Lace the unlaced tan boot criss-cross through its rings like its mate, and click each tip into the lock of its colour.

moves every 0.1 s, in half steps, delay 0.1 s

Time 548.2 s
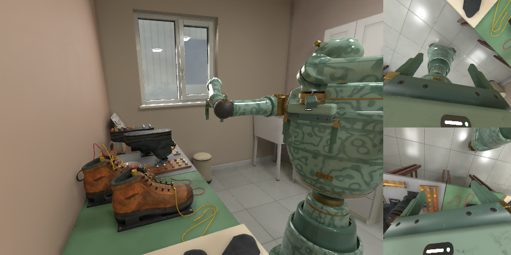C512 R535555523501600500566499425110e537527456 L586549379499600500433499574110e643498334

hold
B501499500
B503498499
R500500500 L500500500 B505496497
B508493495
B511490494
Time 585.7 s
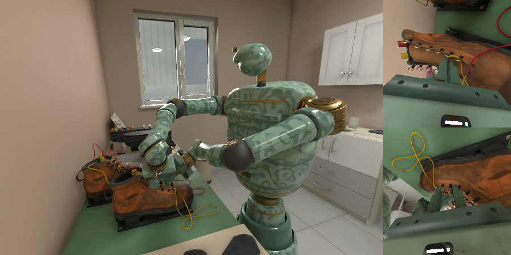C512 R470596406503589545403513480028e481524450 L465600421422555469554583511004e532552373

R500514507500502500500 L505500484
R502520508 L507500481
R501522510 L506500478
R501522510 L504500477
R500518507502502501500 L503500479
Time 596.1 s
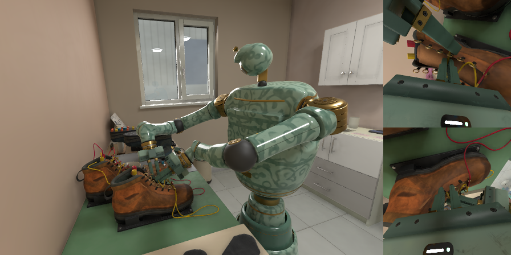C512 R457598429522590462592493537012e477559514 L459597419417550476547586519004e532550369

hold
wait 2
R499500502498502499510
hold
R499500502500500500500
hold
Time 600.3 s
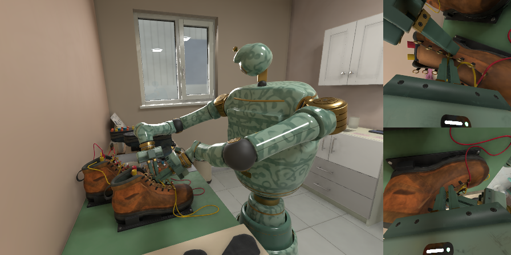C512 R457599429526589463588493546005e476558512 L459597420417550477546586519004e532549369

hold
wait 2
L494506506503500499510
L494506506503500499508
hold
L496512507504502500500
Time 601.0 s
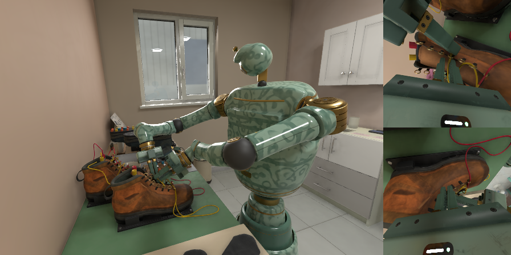C512 R457599429526589463588493546004e476558512 L459596420417550476546587519011e532549369

R493498508502498504500
R486498520504494509500
R475496534505490515500 L502508508
R465496551508488518500 L511502509
R473488546509484524500 L521496512
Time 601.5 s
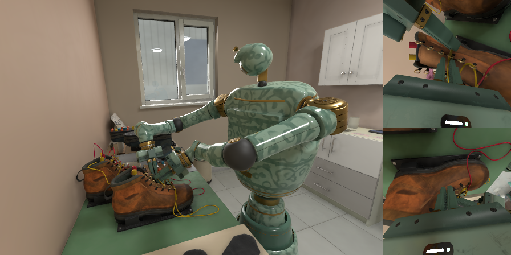C512 R454599433521592467586499551004e475555516 L459597420416550477546587519012e532549369

R482472538512478530500 L525484505
R489450531516472540500 L527484505
R490428524517468545500 L523486504
R489408519518464548500 L520488505
R489390514518464548500 L522486506
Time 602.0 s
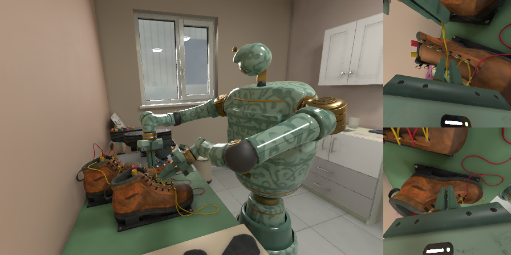C512 R450589441499598479572515568004e474546520 L464594422416550478546586520012e533550368

R489378510518464548500 L518490506
R490374508518466548500
R490372508518466548500 L502498501
R491372507518466548500
R491370507518466548500
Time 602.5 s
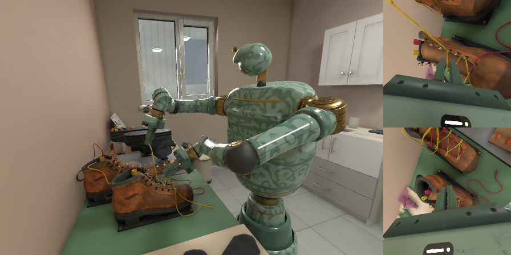C512 R447557443459590488533527591004e471523520 L467592423416550478546586520012e533550367

R489366507518466548500e513416510
R489366507516466547500e524412519 Le497492501
R489364510516470544500e527420521
R492362514513474540500
R491364515510478534500
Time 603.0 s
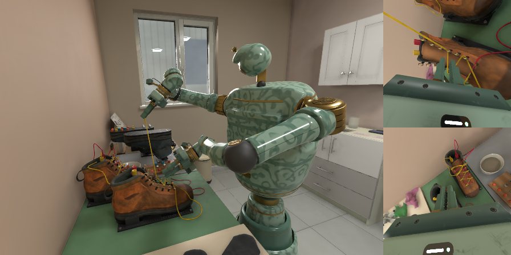C512 R444526445431570484495517598004e476504524 L467592423416550478546586520012e533549367

R488368516507482527500
R487370518506488522500
R490370522505492519500
R490368522503492515500
R490370522502494513500
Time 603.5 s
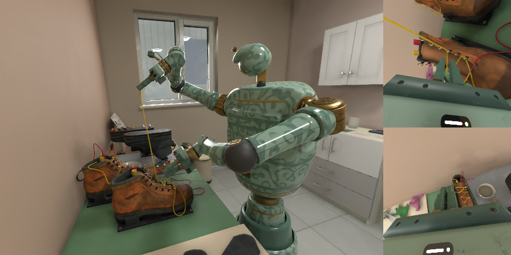C512 R441498449422559479481509598004e481496526 L467592423416550478546586520012e533550367

R488368523502494513500
R490368524503494515500
R493366524503494515500
R493372524503496515500
R492378521501496514500
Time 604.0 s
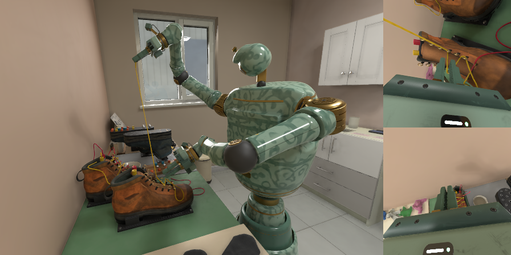C512 R437468454419554475474505596004e486484523 L467592423416550478546586520012e533550367

R497384521502496513500
R501408517500498512500
R503440511
R501474505
R499490502501498503500
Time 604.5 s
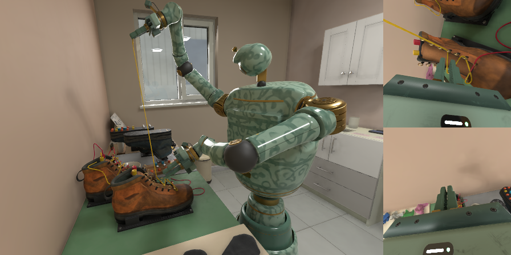C512 R436446458417549473471502596004e492474517 L467592423416550478546586520012e533550367

hold
hold
R505514499504498498500 L507488500495500501500
R505534496509494496500 L512478500488498500500
R503562490517486491500 L513474501486496501500
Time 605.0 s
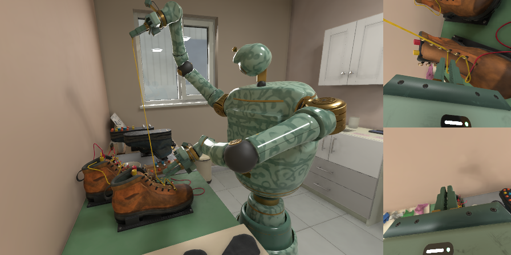C512 R436447457417549473469500595004e491475518 L468591422416549476546587518012e532549368

R503586488523480485500 L512478500486496501514
R501616482525476482500 L507486500
R502624480527474481500 L503494499497500501500
R504622481530474481500
R508616482530474481500
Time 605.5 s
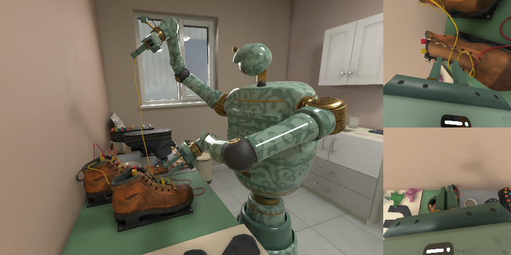C512 R436473454430565470450485585004e486486523 L470587423417547471546588512026e532549369

R508616482530474481500
R508616482530474481500 L502498501
R507616483530474481500
R510614483530474481500
R510612483530472481500
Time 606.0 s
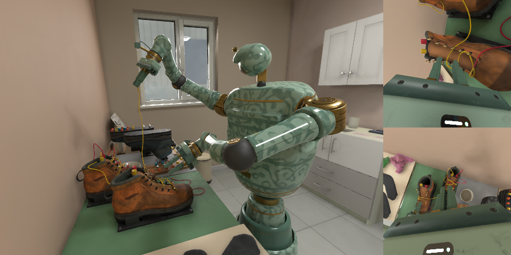C512 R438504449449582476429474565004e480494523 L470587423417547471546588512026e532549369

R510612483530472481500
R512612484530472481500
R512612484530472481500
R514612485532472482500
R512610484532470482500
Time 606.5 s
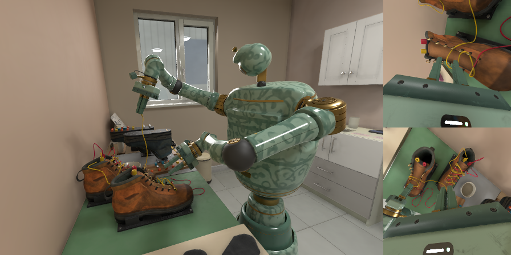C512 R441531445467594488412474540004e476500518 L470587423417547471546588512026e532549369

R515608483532470482500
R517606480532470482500
R523602472533470480500
R530596462533470480500
R538586451532472482500
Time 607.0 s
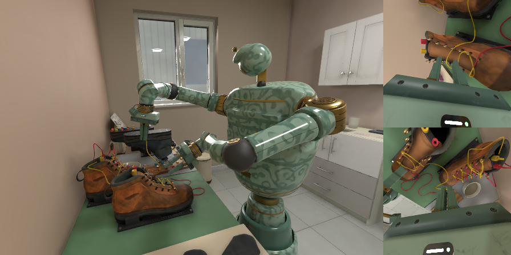C512 R445560440484598510402483507004e471506504 L470587423417547471546588512026e532549369

R546574441532472482500
R553564434531472483500 L497498498
R555560430527474486500 L493498496
R550560435518482490500 L487496495
R543562444510490494500 L484496495
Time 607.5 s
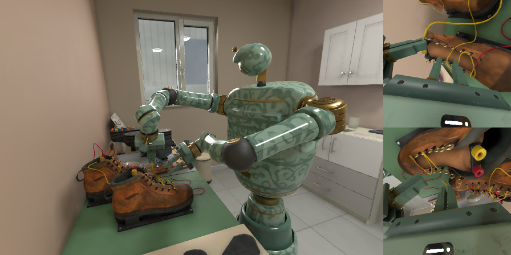C512 R459582422495593537403503478004e472514469 L469587422417547471546588512026e532549369

R528552461 L486496496
R517536475500498500500 L490496497
R509516489 L494498499
R505504496
hold
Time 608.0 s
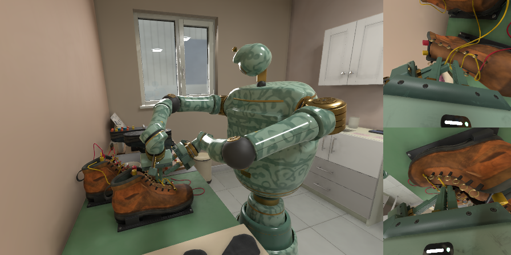C512 R464592414495592540403506475004e474520461 L466587421417547471546588512026e532548369

L502498501
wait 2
L496504500494500499489
L489508498488500497500
L483512497481500496500
L481516496480502495500
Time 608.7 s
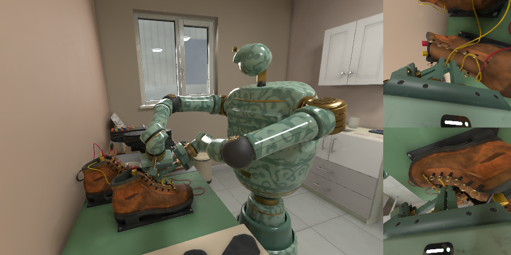C512 R465592414495592540403506475004e474520461 L464588421417546468547588507015e531547372

L483514497481502496500
L487510499486502496500e493490519
L493504500492500498500
hold
hold
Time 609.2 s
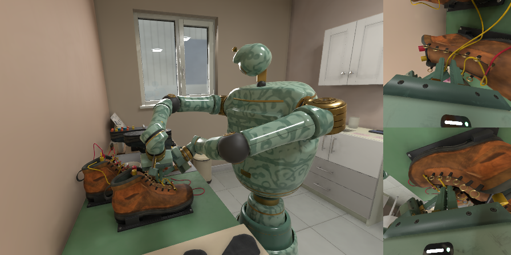C512 R464592414495592540403506475004e474520461 L460591420419545463550587495015e530546375

L503500499500500500485
hold
hold
hold
R500498500500500500510
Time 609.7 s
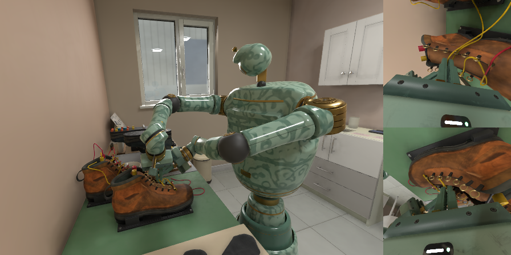C512 R465592414495592540403506475004e474520461 L461591420419545463550587495004e530546375

hold
hold
hold
R503498499 L500498500
R505492487
R509486473
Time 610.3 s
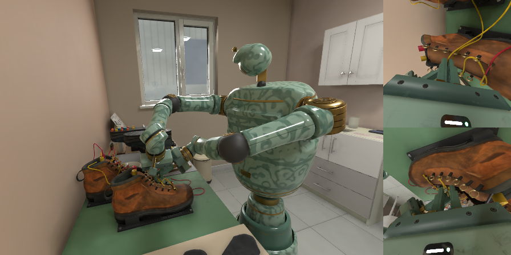C512 R465591414495592540403506475014e474520461 L461591420419545463550587495004e530546375

R508488458502498501500 L498500499503500502500
R504494454503496502514 L495502497510500503500
R491496464503496502500 L489504496516498505500
R478494478502498501500 L487504495520496505500
R477494488 L484506495520496505500
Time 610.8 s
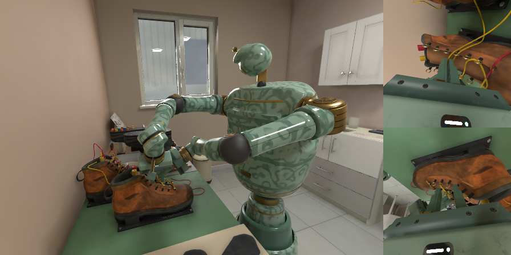C512 R464589404494591541404506473028e480519451 L459592419418546466548588503004e530546374

R483496493 L483506493516498505500
R492498498 L486504492510500503500
R498498499 L490502494
L493500496502500501500
hold
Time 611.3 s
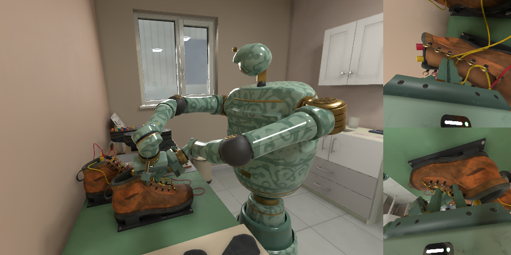C512 R461589403494591541404506473028e482520448 L455593417417547470545588512004e531547372

hold
hold
hold
hold
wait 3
R500508504500500500486 L504500493
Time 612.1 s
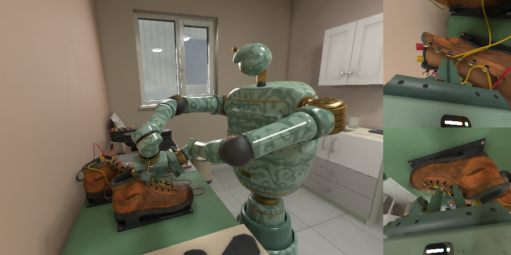C512 R461589403494591541404506473028e482520448 L455593417417547470545588513004e531547372

R499516509 L506500485
R500520512 L508500479
R500520512 L508500479
R499520509 L508498479e504492481
R499520509503500499500 L507498481e503490483
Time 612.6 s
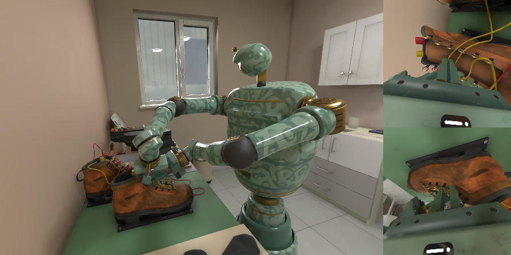C512 R461593405494591541404506473014e481522450 L456593413417547470545588513004e532547368

hold
R502504501500500500500 L502500497
hold
R501500503500500500486
R501500503500500500500
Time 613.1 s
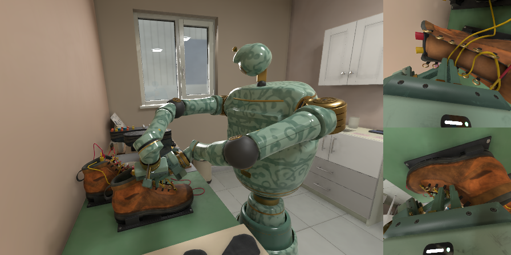C512 R461596406494590542404506473013e481524450 L457593411417547470545588513004e532546365

L500498500
R500498500
hold
hold
hold
hold
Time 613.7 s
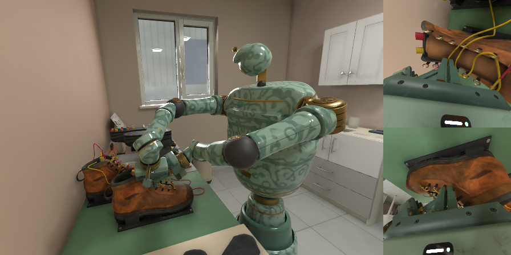C512 R461596406494590542404506473004e480524450 L457593411417547470545588513004e532546365

hold
L502498501500500500510
L502498501500500500508
hold
L500500500
R502498492497504501500
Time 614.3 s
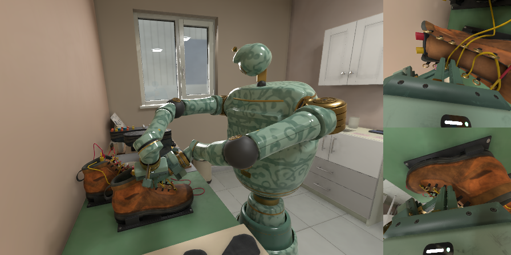C512 R461596406494591542404506473004e480524450 L457593411417547470545588513012e532546365

R503498479496508502500
R506496466492514505500 L508496502
R507496457489518507500 L518490506
R507494460486522508500 L524486507
R506490474484528511500 L525486508
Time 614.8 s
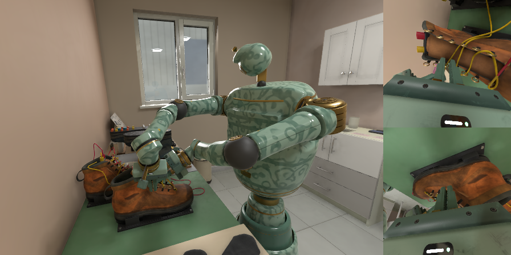C512 R462595398495593536401500486004e484525445 L460592412417547470545588513012e533546365

R505486487478538513500 L524486510502500501500
R506482497473546514500e462498552 L522488513502498504500
R507480504472550516500e460502564 L527486518505498508500
R507480509471552518500 L536482521506498510500
R505480512471552518500 L537482520506496510500
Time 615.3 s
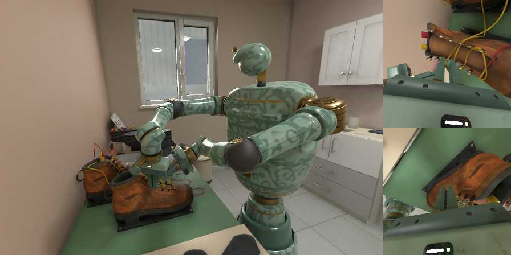C512 R463590397493598517405488528004e476525458 L467588416415544470541590516012e533549364

R503482518472552516500 L530486516505496508500e503516506
R500484523472552516500 L519490511503498506514
R497486524472552516500
R499486525472554516500
R498486527473554514500
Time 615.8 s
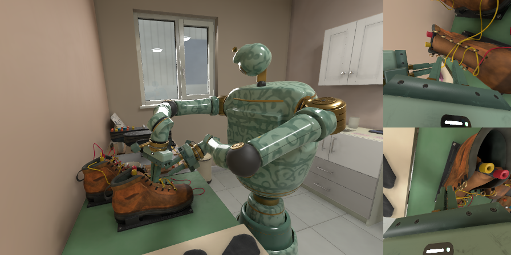C512 R463586402481598498431488572004e469527475 L471586418414541470536591519026e534552365

R497488528472556511500
R495488527474556508500
R495492527477556500500
R494494526478558494500
R494496526480558486500
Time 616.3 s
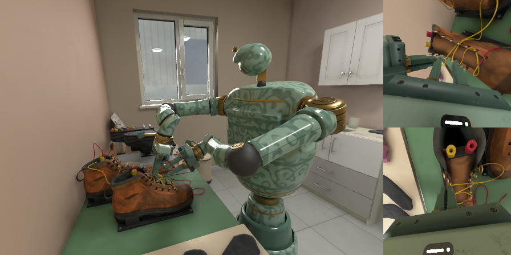C512 R461584409473596489471503596004e468531485 L471586418414541470536591519026e534552365

R495498525483556481500
R495502520485552475500
R494504518484550472500
R496506519483550469500
R498506520482550468500
